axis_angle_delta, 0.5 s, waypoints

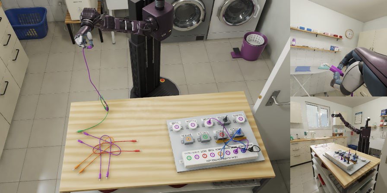R 282 -708 601, 71 -30 -63, 13 -83 55, 1, tips 16 30 90, 15 47 91, 6 38 53, -9 36 47, -19 36 43. Base. Camera 1147 -1126 1427, -46 40 -79, 68 73 -3

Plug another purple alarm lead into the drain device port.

position: 0.0 0.0 0.0; gripper: 0.0; thumb: 0.2 1.6 -0.8; index: 0.3 -1.5 -0.9; middle: 0.0 0.0 0.0; ring: 0.0 0.0 0.0; little: 0.0 0.0 0.0
base: 0.0 0.0 0.0
